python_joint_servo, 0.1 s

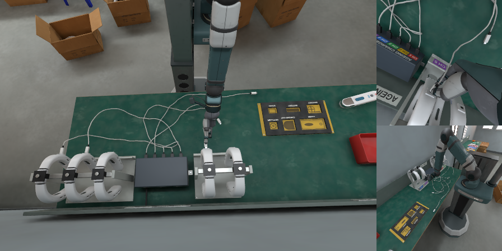R joints 92 45 127 -39 -172, 20 -542 172, -12 -99 -11, 12 10 -99, 0, tips 16 36 124, 16 55 126, 7 45 63. Torso joints 716. Base. Camera -27 -755 989, -4 33 -94, 100 2 -3
arm.servo_j([1.607, 0.793, 2.217, -0.688, -2.996])
arm.gripper.move(0.000)
arm.move_thumb(0.016, 0.036, 0.124)
arm.move_index(0.016, 0.055, 0.126)
arm.move_middle(0.007, 0.045, 0.063)
torso.move(0.716)
base.move(0.000, 0.000, 0.000)

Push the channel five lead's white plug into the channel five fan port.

arm.servo_j([1.606, 0.795, 2.212, -0.685, -2.995])
arm.move_thumb(0.017, 0.055, 0.117)
arm.move_index(0.020, 0.035, 0.117)
